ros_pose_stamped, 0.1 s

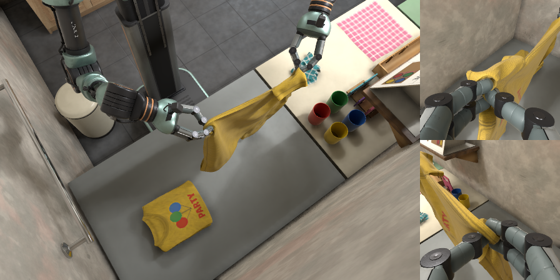R 546 -133 422, 56 66 -50, 76 -65 0, 0, tips 0 -6 146, 12 3 147, -12 5 148. L 546 191 431, 52 -67 -53, -79 -61 0, 0, tips 0 3 146, 12 -5 147, -12 -6 148. Base. Camera 801 -300 1197, -27 19 -94, 56 83 1
right_pose: {position: {x: 0.5455, y: -0.1327, z: 0.4220}, orientation: {x: -0.786, y: -0.364, z: -0.452, w: 0.212}}
right_gripper: {position: 0.0000}
right_thumb: {thumb_x: 0.0000, thumb_y: -0.0062, thumb_z: 0.1456}
right_index: {index_x: 0.0115, index_y: 0.0031, index_z: 0.1471}
right_middle: {middle_x: -0.0115, middle_y: 0.0053, middle_z: 0.1480}
left_pose: {position: {x: 0.5459, y: 0.1910, z: 0.4312}, orientation: {x: 0.785, y: -0.384, z: 0.437, w: 0.214}}
left_gripper: {position: 0.0000}
left_thumb: {thumb_x: 0.0000, thumb_y: 0.0028, thumb_z: 0.1460}
left_index: {index_x: 0.0115, index_y: -0.0046, index_z: 0.1466}
left_middle: {middle_x: -0.0115, middle_y: -0.0061, middle_z: 0.1478}
base: {forward: 0.0000, left: 0.0000, turn_left: 0.000}

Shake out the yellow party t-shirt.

right_pose: {position: {x: 0.5454, y: -0.1327, z: 0.4222}, orientation: {x: -0.786, y: -0.364, z: -0.453, w: 0.213}}
right_thumb: {thumb_x: 0.0000, thumb_y: 0.0213, thumb_z: 0.1276}
right_index: {index_x: 0.0115, index_y: -0.0197, index_z: 0.1337}
right_middle: {middle_x: -0.0115, middle_y: -0.0191, middle_z: 0.1335}
left_pose: {position: {x: 0.5457, y: 0.1911, z: 0.4313}, orientation: {x: 0.785, y: -0.383, z: 0.437, w: 0.214}}
left_gripper: {position: 0.0003}
left_thumb: {thumb_x: 0.0000, thumb_y: -0.0252, thumb_z: 0.1276}
left_index: {index_x: 0.0115, index_y: 0.0168, index_z: 0.1349}
left_middle: {middle_x: -0.0115, middle_y: 0.0177, middle_z: 0.1348}
base: {forward: -0.0001, left: 0.0000, turn_left: 0.000}
